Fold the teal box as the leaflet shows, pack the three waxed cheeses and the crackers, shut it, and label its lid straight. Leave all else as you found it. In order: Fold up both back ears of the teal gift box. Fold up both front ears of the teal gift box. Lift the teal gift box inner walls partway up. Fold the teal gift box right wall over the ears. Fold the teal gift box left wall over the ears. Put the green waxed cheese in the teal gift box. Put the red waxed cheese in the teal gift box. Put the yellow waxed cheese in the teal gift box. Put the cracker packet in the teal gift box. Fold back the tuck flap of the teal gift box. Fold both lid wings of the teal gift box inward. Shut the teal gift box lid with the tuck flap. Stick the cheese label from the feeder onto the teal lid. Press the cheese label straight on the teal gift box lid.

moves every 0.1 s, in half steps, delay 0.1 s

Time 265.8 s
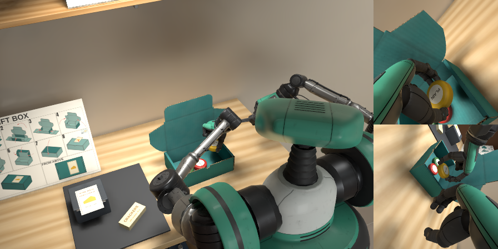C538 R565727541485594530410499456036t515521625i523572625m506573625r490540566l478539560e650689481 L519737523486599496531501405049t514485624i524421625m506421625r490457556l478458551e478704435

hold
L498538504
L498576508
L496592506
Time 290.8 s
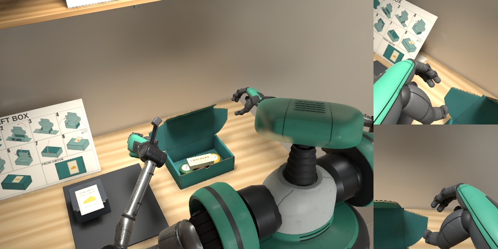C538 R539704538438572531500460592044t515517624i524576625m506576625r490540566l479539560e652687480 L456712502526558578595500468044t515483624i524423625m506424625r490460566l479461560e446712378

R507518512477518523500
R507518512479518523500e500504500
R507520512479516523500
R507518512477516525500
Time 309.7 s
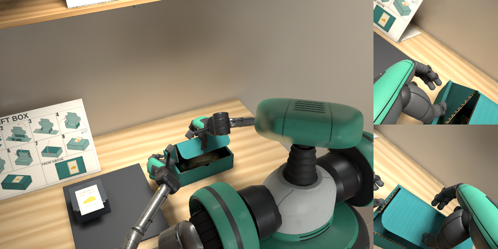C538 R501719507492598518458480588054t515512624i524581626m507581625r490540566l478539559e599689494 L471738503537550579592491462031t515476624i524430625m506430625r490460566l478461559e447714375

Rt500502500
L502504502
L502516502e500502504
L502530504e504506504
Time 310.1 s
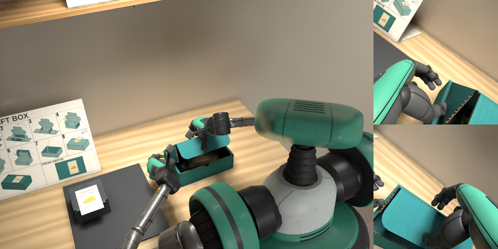C538 R501719507492598519458480588054t515512624i524581626m507581625r490540566l478539559e599689494 L471738503537550579592491462031t515476624i524430625m506430625r490460566l478461559e447714375

R500502500502500500500 L500534504
R498504502504500502500 L502528502
R495520510508500504500t500502500 L502518500
R493538518510500505500e504510498
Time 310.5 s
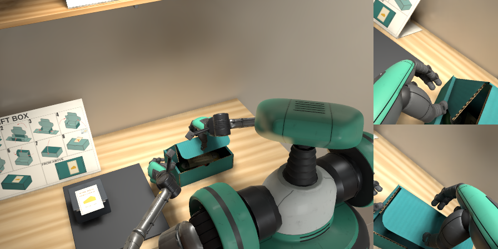C538 R501720507491598520458478588053t514513624i524581626m507581625r490540566l478539559e599689494 L472743503537549579592491462030t519475624i524430625m506430625r490460566l478461559e448716375

R490550528504500502500 Lt495502500
R488550529498500500500 Lt493502501
R491536522496500498500 Lt492502501
Lt491502500
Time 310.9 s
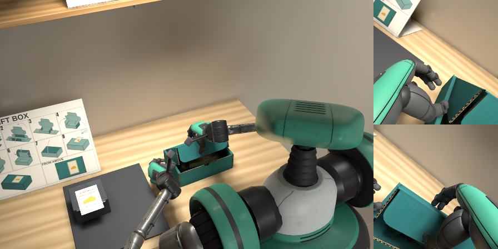C538 R499728511490597522458476588055t514511624i524581626m507581625r490540565l478539559e600692494 L472744503537549579592491462030t520475624i524430625m506430625r490460566l478461559e448716375

Rt502504500r500501501 Lt490503500
Rt502505500 Lt489503500
R498504504502500502500r500501502 Lt488503500
R498512506508496504500t502506500
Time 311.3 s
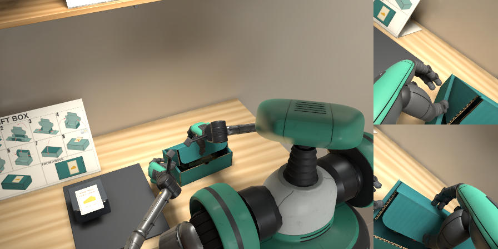C538 R499729512491597521458477588055t514511624i524581626m507581625r490540565l478539559e599692494 L472743503537549579592491462030t519475624i524430625m506430625r490460566l478461559e448716376

R500520506516492509500t503506500r500500502 Lt487504499
R502528502520492509500 Lt487504499
R502528498520496509500t502507500 Lt486504499
R500518498514498507500 Lt485504499
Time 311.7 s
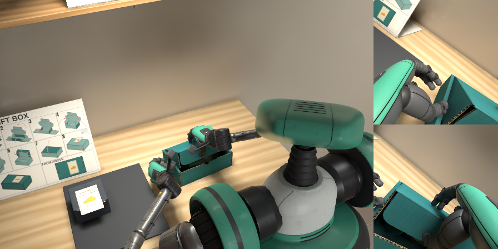C538 R499732512485594530456466583055t516512624i524581626m507581625r490540567l478539559e602695493 L472743503537549579592491462030t518475624i524430625m506430625r490460566l478461559e449716376

hold
Rt501506500 Lt485505499
Lt484505499
hold
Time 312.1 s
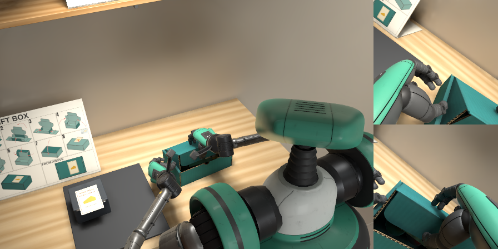C538 R499733511483592534456462581053t516513624i524581626m507581625r490540567l478539559e603696493 L472743503537548579592491462030t517475624i524430625m506430625r490460566l478461559e449716376

Lt484505499
R500506502502500502500 Lt483505499
R504516494508500504500r500499500
R507524486514500507500t500505500 Lt483505499
R507520488512500507500 Lt482505499
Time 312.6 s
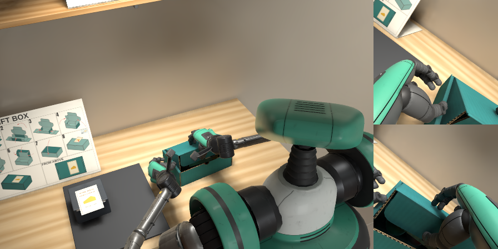C538 R500734511482592536457460581053t516513625i524581626m507581625r490540567l478539559e604697493 L472743504537548579592491462031t517476624i524430625m506430625r490460566l478461559e449716376

R502508494i500500499r500500499
Ri500499499
Rr500500498 Lt482505498
hold
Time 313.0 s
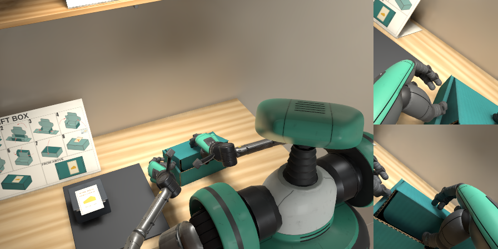C538 R500736509479589540458455578054t516513625i524581625m507582625r490541566l478539559e605699492 L472743504537548579592491462031t516476624i524430625m506430625r490460566l478461559e448716376

Ri500499500m500499500 Lt482505498
R498502502t499505499 Lt481505498
Rr500499500
hold
L500516496
Rm499499500
Ri500499501
R500502498t499499501i500505501m500505500 L500510496t482506498
R503502490498500500500t499497500i500508500m500508499e500494502 L500500496
R507504486490500495500t499496500m500507500 L500490496
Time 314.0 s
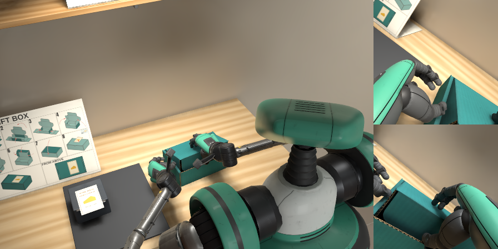C538 R501737509479589540458455578058t515511625i524584626m506584625r490540566l478539559e605699492 L472742504537548579592491463031t514476624i524430625m506430625r490460566l478461559e448716376

R507504486482500491500t499495500i500503500m500502500 L500482496
R507514486477500489500t500493500i500499500 L498476496498498502500t490503499
R505526488475500487500i500498500 L494468494500494502500t495501500
R505536490479500489500i500497500 L485462485500494502500t509498502
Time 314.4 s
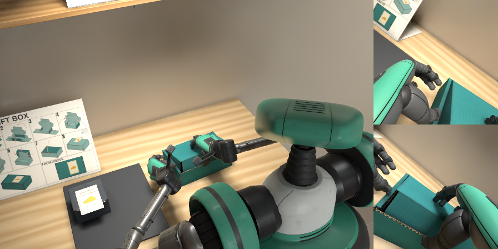C538 R502738506484594529455467583069t514507625i524590625m506591625r490540566l478539559e605698492 L471738503536550579593491464036t499481623i524430625m506430625r490460566l478461559e447715376

R502536494488500493500i500497500m501496500 L474460468500494500500t514496501
R502528496m501495500 L463460454t513496501
Ri500499500 L457460443t507497500e467430440
R500508496m500494500 L463468452
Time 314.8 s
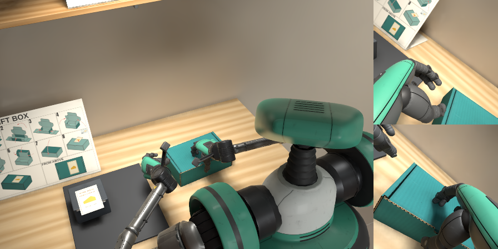C538 R503744505488597523454475585069t515506624i524588625m507591625r490540566l478539559e604700492 L465730496533549580594491467032t514478625i524430625m506430625r490460566l478461559e444709371

R500508498 L479484475
Rm500493500
R500508500496500498500 L502500502
Rm500492500
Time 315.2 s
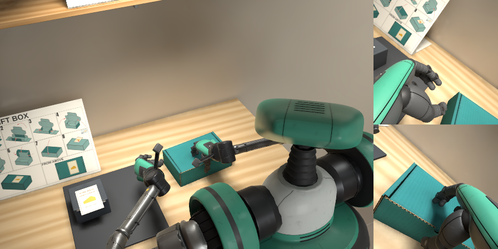C538 R503744505488597523454474585069t515505624i524588625m506591625r490540566l478539559e604700492 L461727491533549580594491467031t515477624i524430625m506430625r490460566l478461559e441700364

hold
R502508498i499500500m500492500
R506494504498496498500t500505500i500494500m500493500 L492502492498500508500t500497500i500501500
R511468515496490498500t500511500i500488500m500488500e524474509 L479506475497500524500t501490498i499505499m500504499r500500499l501500499
R516448529496482498500t500512500i500488500m500488500e539458514 L470508460496498534500t500497500i500501500m500501500r500501500l501500500
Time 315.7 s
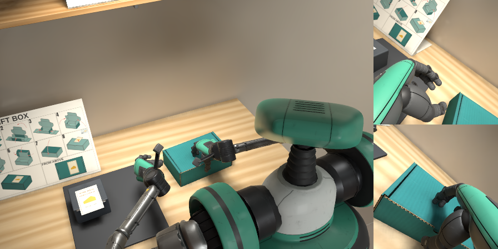C538 R503743505489597522452475584061t515508624i524584625m507585625r490540566l478539559e605699492 L460727490531551580594494467029t515475624i524431625m506430625r490460566l478461559e441700363

R522442539498474500500t500511500i500488500m500488500e553458511 L467510454496498538500t501491498i500505499m500505499r500500498l500500499
R528452544498468498500t500510500i500488500m500488500 L469510454496498538500t499503501i500500501m500500501r500500501l500500501
R531458550498466498500t500509500i500488500m500488500 L466510456496498538500
R531462554496466498500t500510500i500495500m500488500 L466510456494498536500r500500501
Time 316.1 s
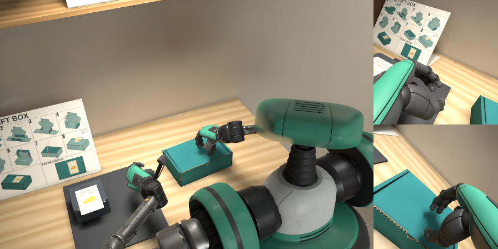C538 R508733513487597518437478574031t515522625i524567626m507569625r490540566l478539559e614692494 L453729481515560579593518468021t515470624i523434625m506434625r490460566l479461559e440693357

R529464554496466498500t500510500i500494500m500495500 L466510456494498536500t500502500
R529464552498464498500t500504500m500496500 L468510456496498536500t500501500
R531464552498464498500t500504500 L466512456496498536500
R531464552498464498500t501505498i499497499m500496499r500501500 L466512456496498538500
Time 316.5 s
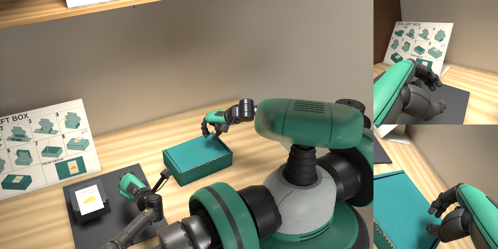C538 R513726524485598513420480557014t515532625i524560626m507561625r490540566l478539559e625685494 L446732471498565576586540468025t515473624i523433626m506433625r490460566l479461560e439684352

R531464552498464500500t500502500i500499500m500499500 L466510456496498538500
R529464552498466500500 L466512456494498538500
R531466554498466498500i500501500 L466512456494498536500
R524472541498472498500 L466512456496498536500
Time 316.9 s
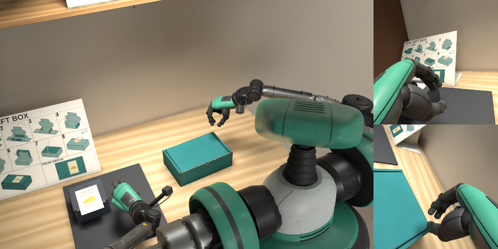C538 R519719534483598508409482536010t515534625i524559626m507559625r490541566l478539559e629681493 L438734462480565573573560467026t515474624i523433626m506433625r490460566l479461560e439677349

R511484521498484500500 L464512456496498536500
L464512456496498538500
L465514454496498538500
L465514454496498538500
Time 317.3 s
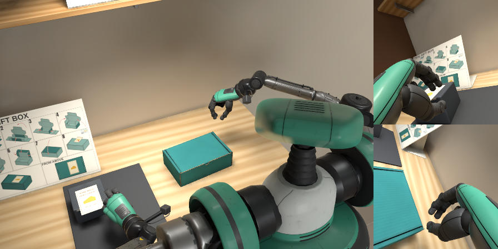C538 R521716539483598505405482527011t515534625i523559625m507559625r490541566l478539559e628680493 L431736452463560571555576465026t515474624i523433626m506433625r490460566l479461560e440672348

L464514456496498536500
L466512458496498536500
L464512456496498538500
L472512464496498530500
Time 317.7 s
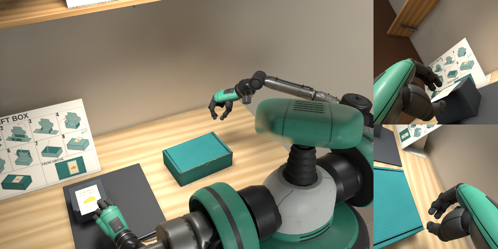C538 R521716538483598505405482527011t515534625i523559625m507559625r490541566l478539559e628681493 L423738443448550569534586463026t515474624i523433626m506433625r490460566l479461560e440671348

hold
L498502496498500504500
hold
L500500500500500500500
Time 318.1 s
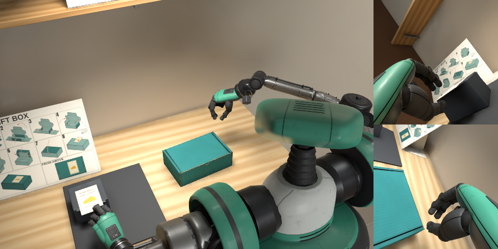C538 R521716538483598505405482527011t515534625i523559625m507559625r490541566l478539559e628681493 L420739439442546568525589461026t515474624i523433626m506433625r490460566l479461560e440672348

hold
hold
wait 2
R502498498
hold
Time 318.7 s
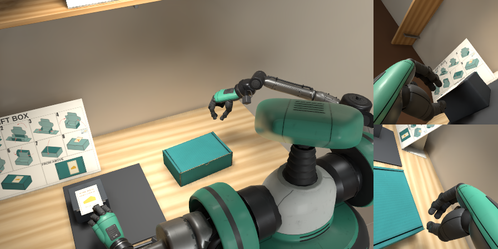C538 R521716538483598505405482527011t515534625i523559625m507559625r490541566l478539559e628681493 L420740439442546568525589461026t515474624i523433626m506433625r490460566l479461560e440672348

hold
hold
L483508519
L466516536
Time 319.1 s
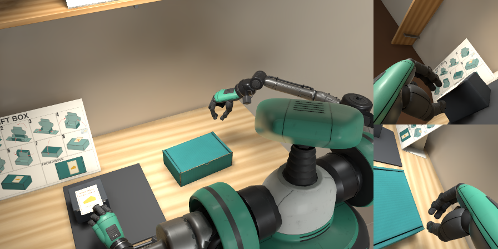C538 R522716538483598505405482527011t515534625i523559625m507559625r490541566l478539559e628680493 L420740439442546568525589461026t515474624i523433626m506433625r490460566l479461560e440672348

L464514538
L474504531
L480498527
L483496523
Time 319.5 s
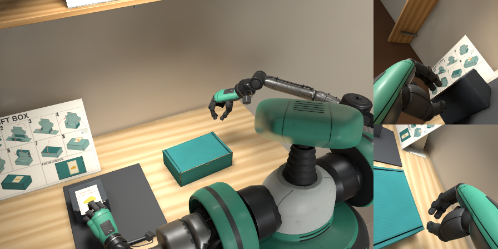C538 R522716538483598505405482527011t515534625i523559625m507559625r490541566l478539559e628680493 L414742446442546568525589461026t515474624i523433626m506433625r490460566l479461560e440678348

L487498515
hold
hold
hold
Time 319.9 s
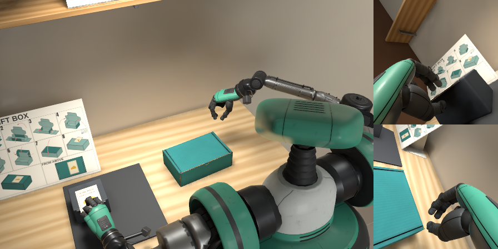C538 R522716538483598505405482527011t515534625i523559625m507559625r490541566l478539559e628680493 L411742450442546568525589461026t515474624i523433626m506433625r490460566l479461560e440681348

hold
hold
L502500500
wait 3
Lt500494500i500507500m500505500
hold
Lt500495500i500507499m500506500
